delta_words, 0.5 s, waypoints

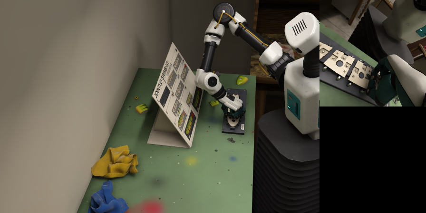R 269 1202 1392, 5 100 -5, 96 -6 -26, 2, tips 19 34 106, 19 58 108, 6 44 66, -10 42 59, -21 40 54. Base. Camera 1226, -3 63 78, 100 5 0

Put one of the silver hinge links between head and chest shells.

R down 1 open 8t500495501i500505500m500500500r500500500l500500501 B500500500
